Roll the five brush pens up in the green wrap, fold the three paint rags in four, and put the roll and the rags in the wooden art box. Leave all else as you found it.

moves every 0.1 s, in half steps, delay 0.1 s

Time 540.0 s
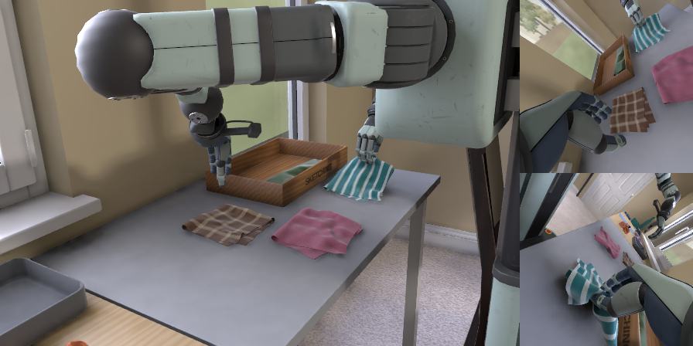C519 R569601558493599491438488423000t513535602i516549605m503547605r489543602e619503553 L478577471500600510497510401040t512487604i518434605m503435606r490434602e464511375

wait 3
R498492494
R496484492500502500500
R494478490500504500500e516498494
R492474488500504500500e516496494
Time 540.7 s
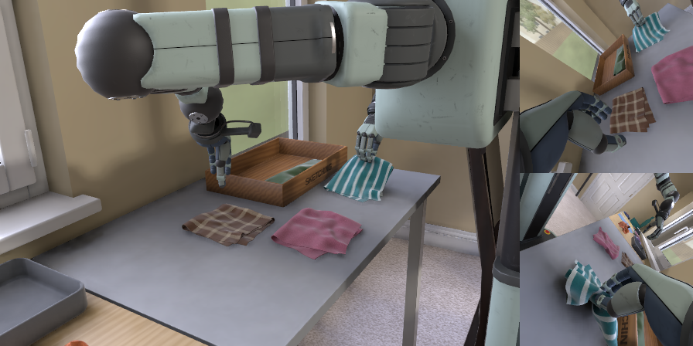C519 R568599558493599491437488423000t513535602i516549605m503547605r489543602e620502552 L478577471500600510497510401040t512487604i518434605m503435606r490434602e464511375

R492470484e520496491
R490466484498504500500e518492491
R490466484498504500500
R490464484500504500500
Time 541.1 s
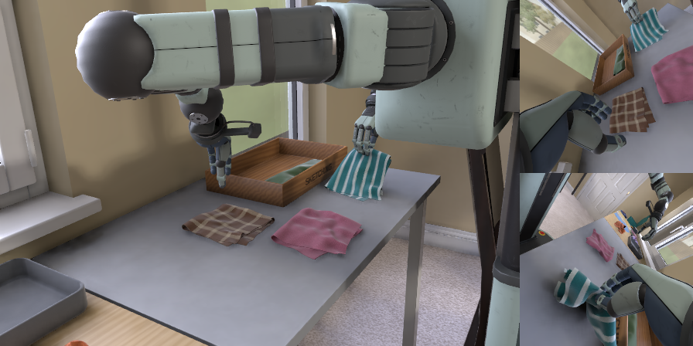C519 R566592555492599490435488425000t513535602i516549605m503547605r489543602e625500550 L478577471500600510497510401040t512487604i518434605m503435606r490434602e464511375

R490466484500504502500e506474492
R490466486498504502500e498466494
R492470486498504500500e498470494
R492474488e502476494
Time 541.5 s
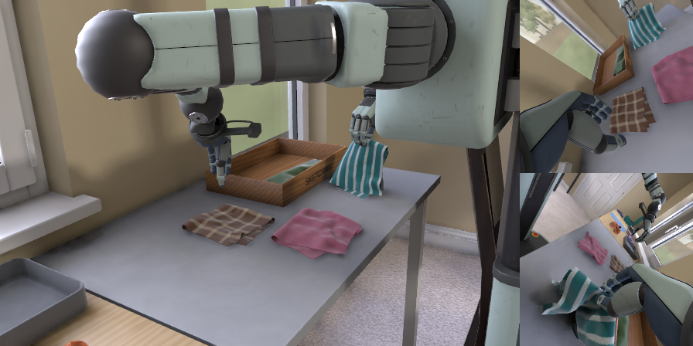C519 R563585552492599490433487427000t513535602i516549605m503547605r489543602e626494548 L478577470500600510497510401040t512487604i518434605m503435606r490434602e464511375

R496480490500502502500e498482496
R498486494e496488498
R500492496
hold
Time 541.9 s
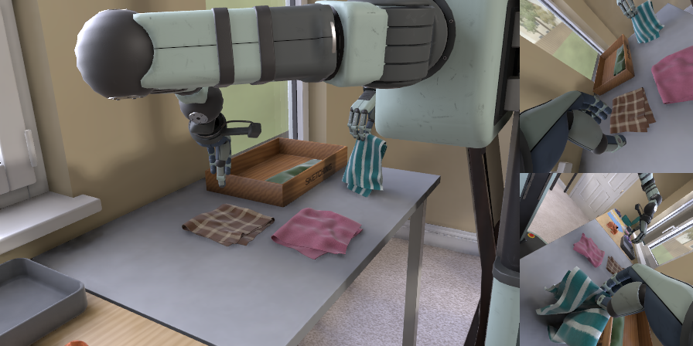C519 R562582551491599490432486428000t513535602i516549605m503547605r489543602e626491547 L478577470500600510497510401040t512487604i518434605m503435606r490434602e464511375

hold
hold
hold
hold
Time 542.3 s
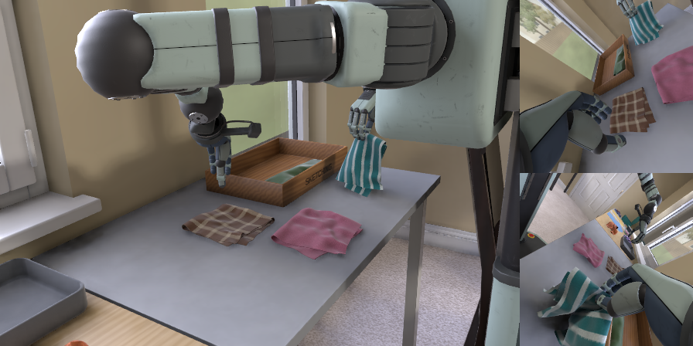C519 R562582551491599490432486428000t513535602i516549605m503547605r489543602e626491547 L478577471500600510497510401040t512487604i518434605m503435606r490434602e464511375

hold
hold
hold
hold
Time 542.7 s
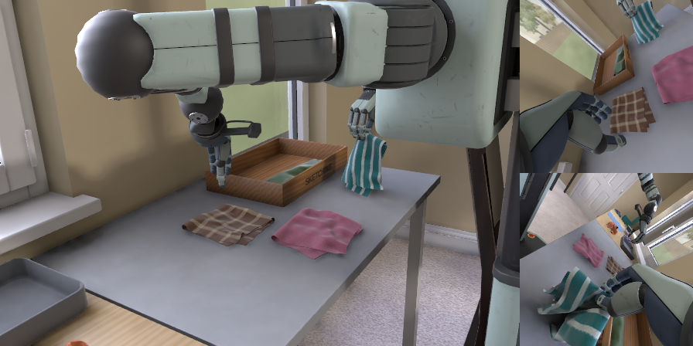C519 R562582551491599490432486428000t513535602i516549605m503547605r489543602e626491547 L478577471500600510497510401040t512487604i518434605m503435606r490434602e464511375

hold
hold
hold
hold
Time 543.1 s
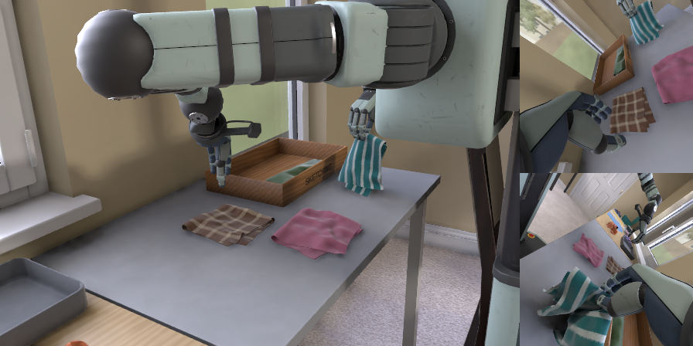C519 R562582551491599490432486428000t513535602i516549605m503547605r489543602e626491547 L478577470500600510497510401040t512487604i518434605m503435606r490434602e464511375

hold
hold
hold
hold
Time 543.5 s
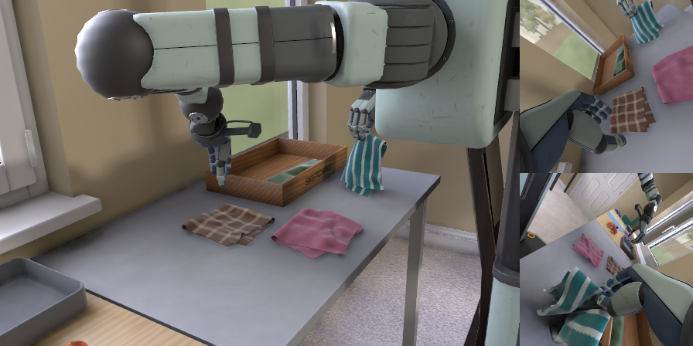C519 R562582551491599490432486428000t513535602i516549605m503547605r489543602e626491547 L478577470500600510497510401040t512487604i518434605m503435606r490434602e464511375

hold
hold
hold
hold
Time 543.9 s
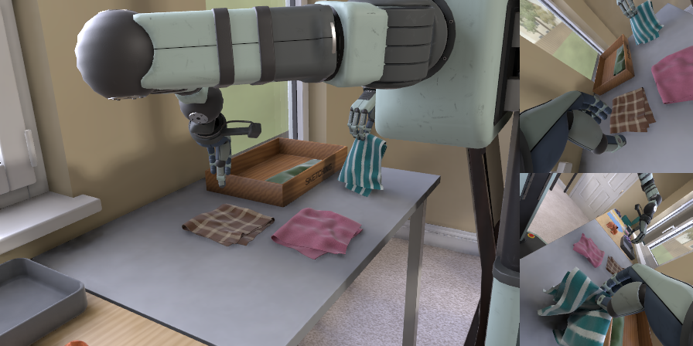C519 R562582551491599490432486428000t513535602i516549605m503547605r489543602e626491547 L478577471500600510497510401040t512487604i518434605m503435606r490434602e464511375

hold
hold
hold
hold
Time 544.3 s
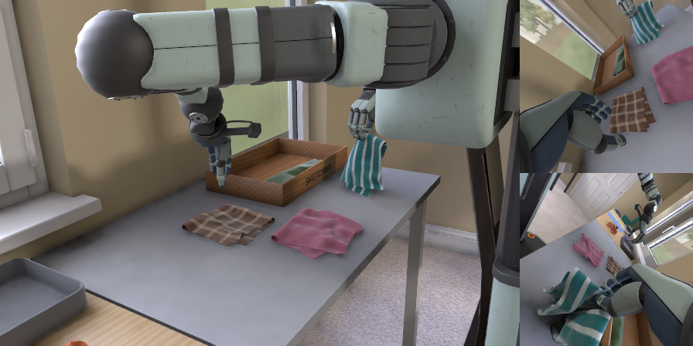C519 R562582551491599490432486428000t513535602i516549605m503547605r489543602e626491547 L478577471500600510497510401040t512487604i518434605m503435606r490434602e464511375

hold
hold
hold
hold
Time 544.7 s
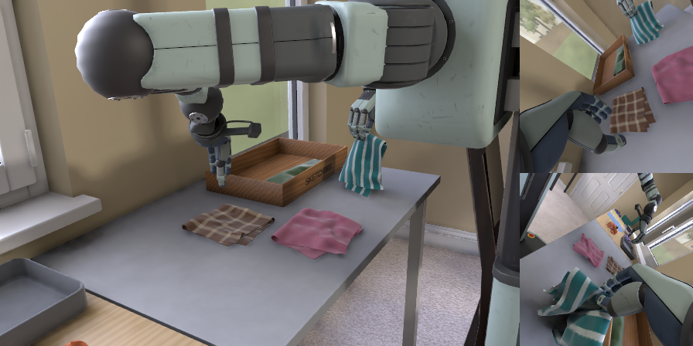C519 R562582551491599490432486428000t513535602i516549605m503547605r489543602e626491547 L478577471500600510497510401040t512487604i518434605m503435606r490434602e464511375

hold
hold
hold
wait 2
R498480500500504500500e496482496
